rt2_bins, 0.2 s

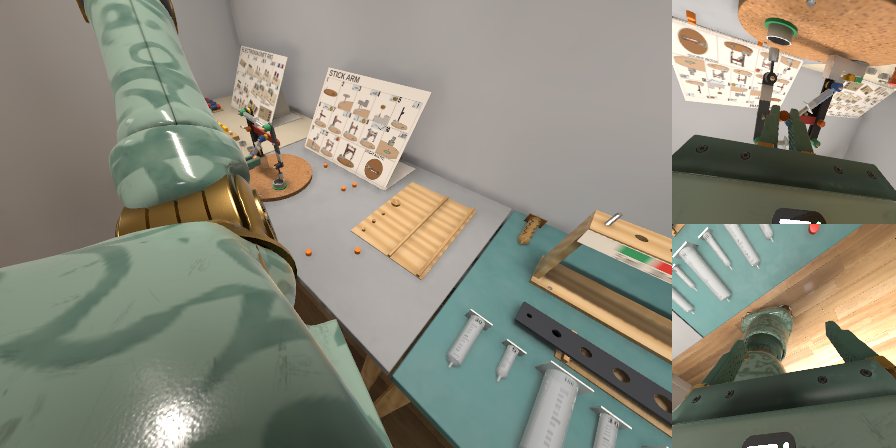R 346 -222 254, 0 0 -100, 0 -100 0, 110. L 179 689 127, 78 60 -18, -61 79 0, 14. Base. Head 66 46. Camera 161 74 457, 28 64 -72, 91 -41 0

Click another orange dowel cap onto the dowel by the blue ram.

0 128 128 128 128 128 128 0 118 161 118 148 170 113 255 128 128 128 128 128
